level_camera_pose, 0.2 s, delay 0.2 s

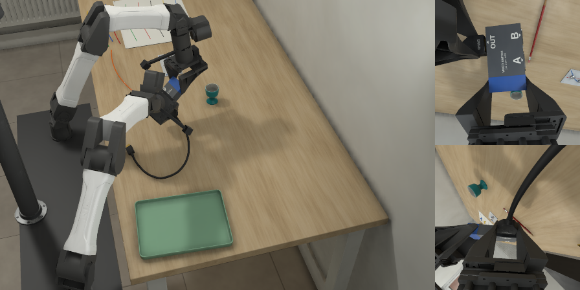R -148 1162 1314, 10 66 75, -66 60 -45, 38. L -133 1119 1402, 10 99 3, -55 4 83, 65. Camera 2068, 0 70 71, 100 0 0
R463791579510566575434560455038 L467780600510599503445504583065

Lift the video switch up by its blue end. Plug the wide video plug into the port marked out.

R462791579508566574435560454028 L466780600510599501444505583055
